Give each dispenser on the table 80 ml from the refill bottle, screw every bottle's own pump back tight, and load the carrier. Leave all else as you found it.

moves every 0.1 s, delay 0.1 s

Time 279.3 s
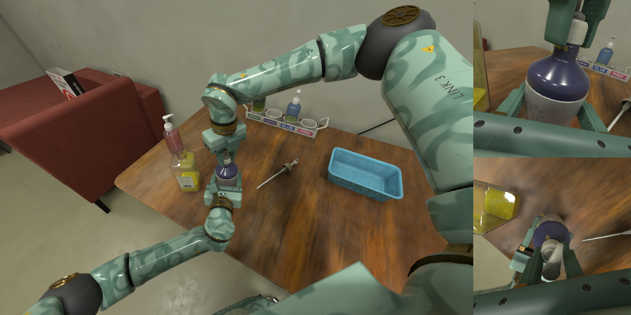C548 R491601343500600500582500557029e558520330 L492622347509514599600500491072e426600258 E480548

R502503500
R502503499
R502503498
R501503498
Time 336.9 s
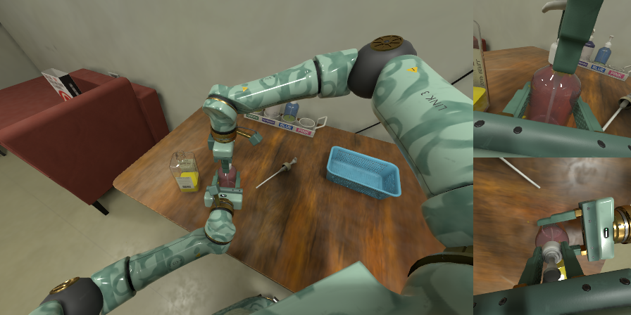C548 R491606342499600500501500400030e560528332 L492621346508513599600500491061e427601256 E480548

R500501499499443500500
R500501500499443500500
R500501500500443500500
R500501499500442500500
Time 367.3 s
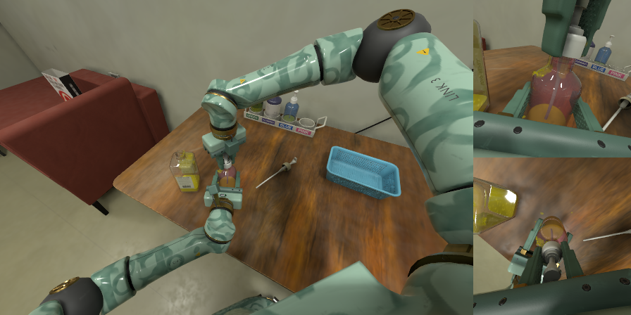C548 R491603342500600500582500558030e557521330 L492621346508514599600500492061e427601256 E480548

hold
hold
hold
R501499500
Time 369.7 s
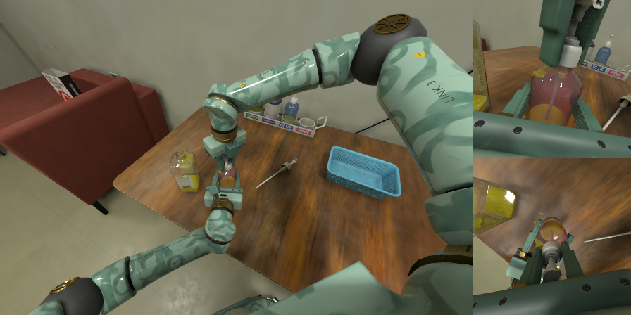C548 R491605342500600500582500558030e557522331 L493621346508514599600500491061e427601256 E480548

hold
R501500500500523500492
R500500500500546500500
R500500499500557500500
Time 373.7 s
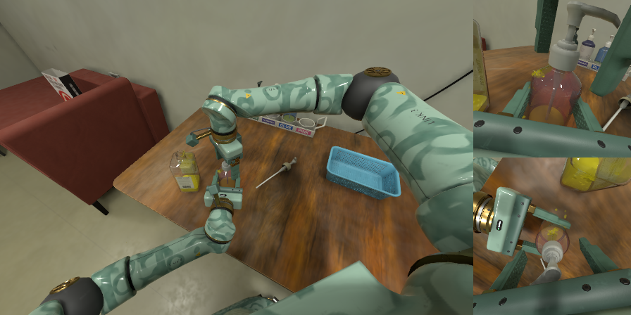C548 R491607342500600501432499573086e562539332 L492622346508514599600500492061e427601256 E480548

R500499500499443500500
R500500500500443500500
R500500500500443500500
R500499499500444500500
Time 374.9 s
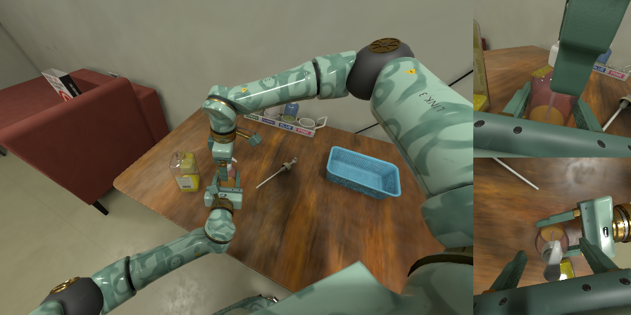C548 R491606342500600501508501400086e559529332 L492622346508514599600500492061e427601256 E480548

R500500500499443500500
R500500500500444500500
R500499500500443500500
R500499499499444500500
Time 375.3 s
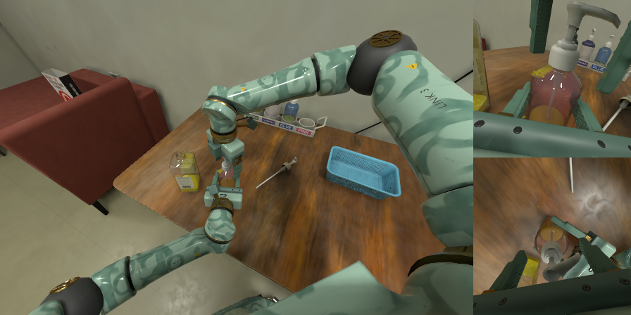C548 R491606342500600501579500438086e558526331 L492622346508514599600500492061e427601256 E480548

R500499499499443500500
R500500500500443500500
R500500500500443500500
R500500499499447500500
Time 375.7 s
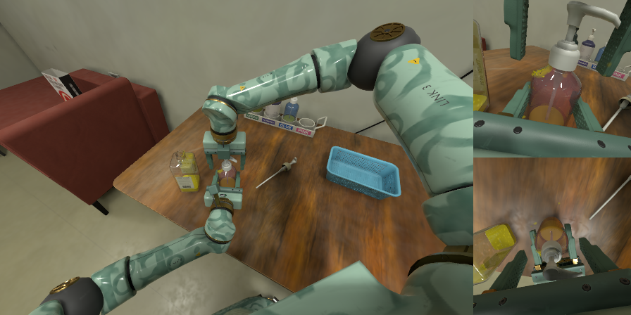C548 R491606342500600501600500506086e558525331 L492622346508514599600500492061e427601256 E480548

R501499500499466500500
R500499500500487500500
hold
R500500499500501500460
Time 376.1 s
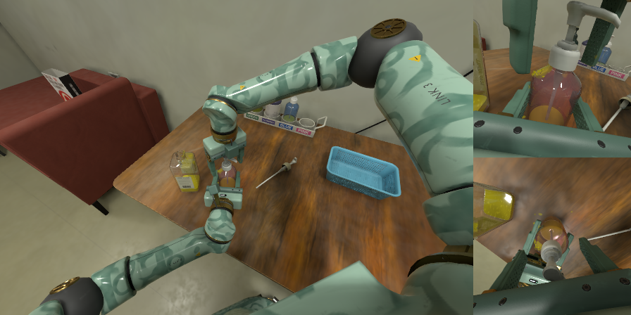C548 R491606342500600500584500554086e557524331 L492622346508514599600500492061e427601256 E480548

R500500500500501500460
R500499500500500500460
R500499500500500500478
hold
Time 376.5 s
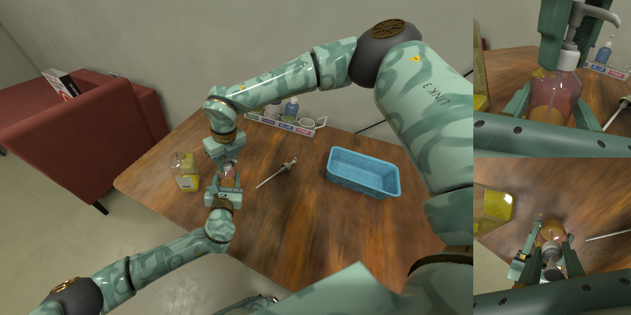C548 R491606342500600500584500554030e557524331 L492622346508514599600500492061e427601256 E480548

hold
R500499499500500500494
hold
hold
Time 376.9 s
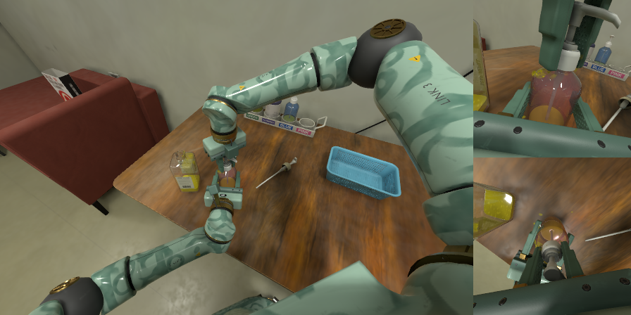C548 R491606342500600500585500553030e557524331 L492622346509514599600500491061e427601256 E480548

hold
hold
hold
R500498499
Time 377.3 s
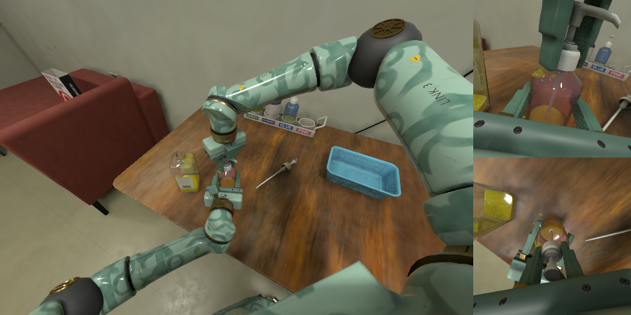C548 R491606342500600501584500553030e557524331 L492622346508514599600500491061e427601256 E480548

hold
hold
R500498500500523500492
R500498500500546500500
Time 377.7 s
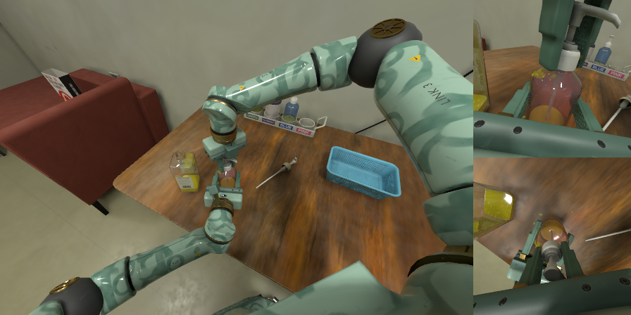C548 R491606342500600501584500553030e557524331 L492622346508514599600500491061e427601256 E480548

R501498500500557500500e502500500
R501499499501558500500
R500499499501558500500
R500499499500557499500
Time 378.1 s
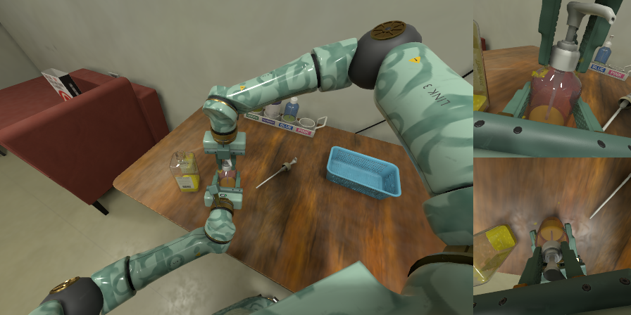C548 R491606342500600500599500483029e558524331 L493621346509514599600500491061e427601256 E480548

R501498500500557500500
R501498500501557500500
R501499499501558499500
R501499499500558499500
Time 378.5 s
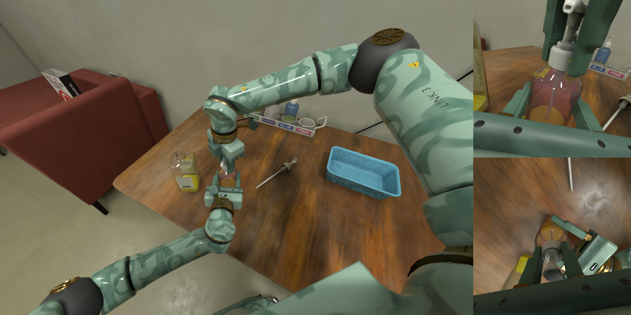C548 R491607342499600501545501411029e559527331 L493621346509514599600500491061e427601256 E480548

R501499500500557499500
R501498500500557499500
R501498499500558499500
R501498499500558499500
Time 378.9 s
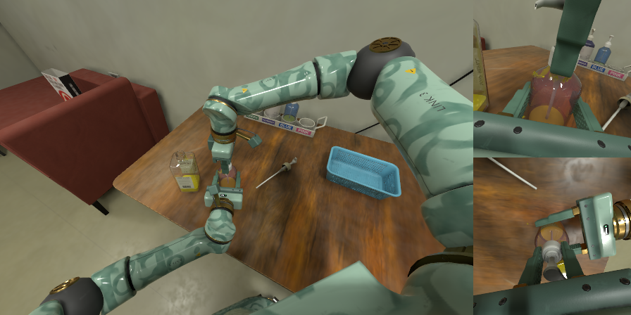C548 R491607342499600500464500407029e560531332 L493621346509514599600499491061e427601256 E480548

R500499499500558499500
R500499499500557499500 L499500500
R501498499500557499500
R501498498500556499500
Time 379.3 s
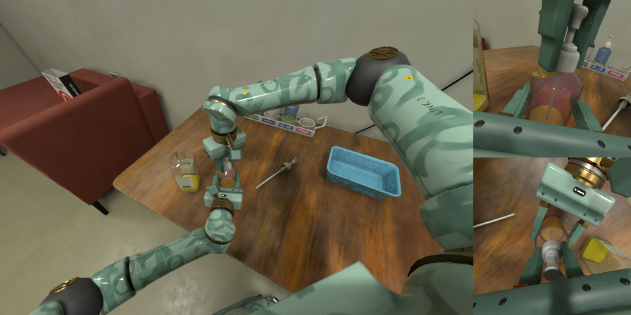C548 R491607342499600501411500455029e561533332 L493622346509514599600499491061e427601256 E480548

R501499499500549500500
R500499499500541500500
R500498499499537499500
R500498498499536499500
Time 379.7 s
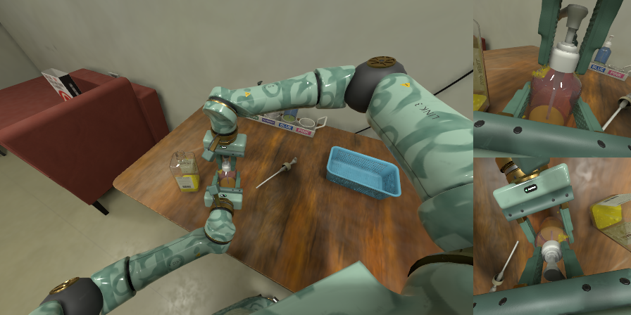C548 R491607342499600501405499531029e562537332 L493621346509514599600500491061e427601256 E480548

R500498498500536500500e500502500
R500498499500534500500
R500498499499522500500
hold
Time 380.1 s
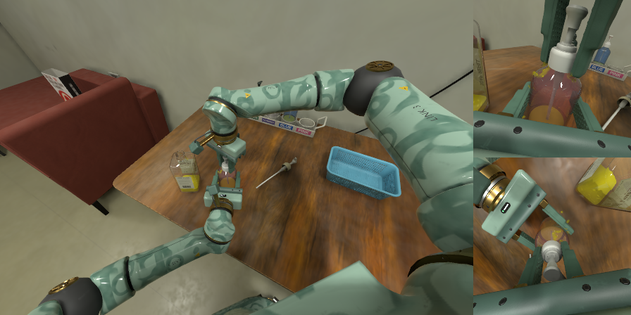C548 R491607342500600501430499571029e562539332 L493621346509514599600499491061e426601256 E480548

hold
hold
R500498499500511500500
R500498499500521500500
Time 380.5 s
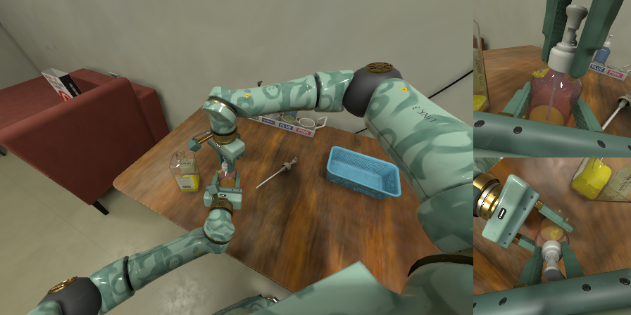C548 R491607342500600501433499574029e562539332 L493621346510514599600499490061e426601256 E480548

R500498499499525500500
R500498500499525500500
R500498500500519500500
hold
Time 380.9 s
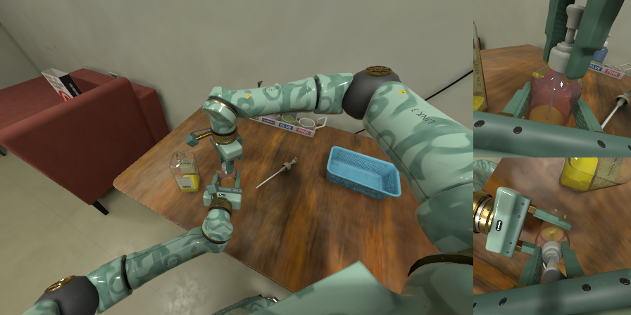C548 R491607342499600500454499589030e563540332 L493622346512514598599499488061e425600256 E480548

hold
hold
hold
hold
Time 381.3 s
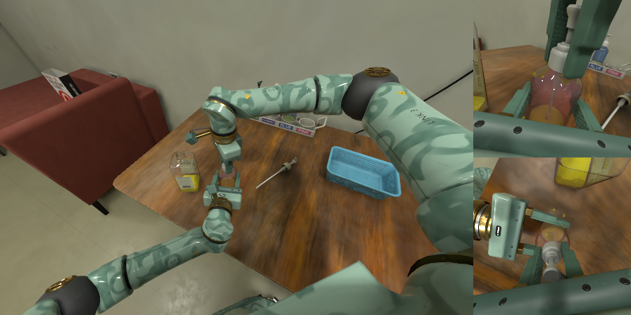C548 R491607342500600501459499591029e562541332 L493621346511514598599500488061e425600256 E480548

R501498500
hold
hold
hold
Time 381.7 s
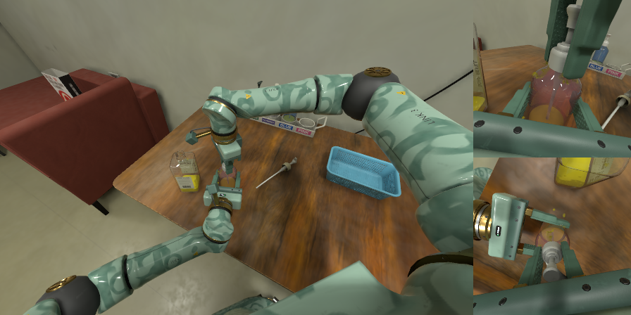C548 R491607342500600501459499591029e563541332 L493621346511514598599500489061e425600256 E480548

R500498501500501500500
R500498501500499500500
R501498500500499499500
hold
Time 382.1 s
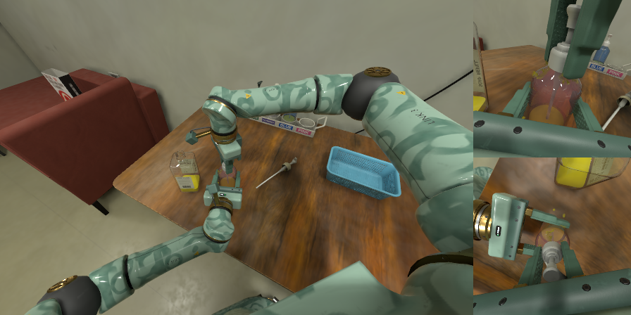C548 R491607342500600500457499591029e562540332 L493621347510515598600500490061e426601256 E480548

hold
R500498500
hold
hold
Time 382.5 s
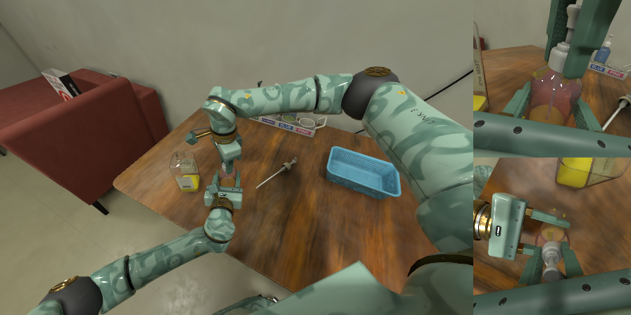C548 R491607342500600500457500590029e562540332 L493621346509515598600500491061e426601256 E480548

hold
hold
L500499499500500500500
hold
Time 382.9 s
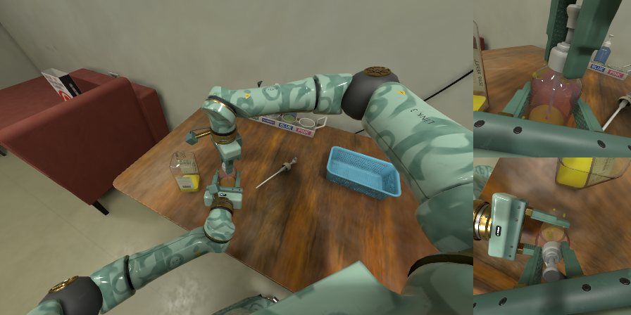C548 R491607342500600501457500590029e562540332 L493621346509515598600500491061e426601256 E480548

hold
L500500499
L500499499500500500500
hold
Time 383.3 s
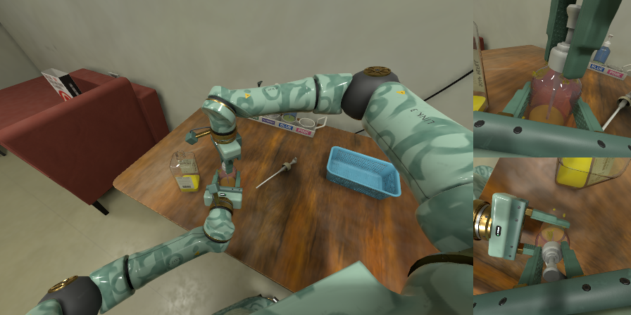C548 R491607342500600500458500591029e562540332 L493621347510515598600500490061e426601256 E480548

hold
hold
R501499500500500500522 L500500500500500500539
hold
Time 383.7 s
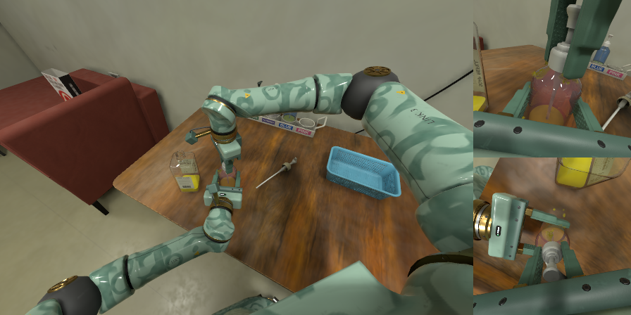C548 R491607342500600500458500591029e562540332 L493621346510515598599500490061e426601256 E480548

hold
L500499499
hold
R500498499 L500500498501499500500
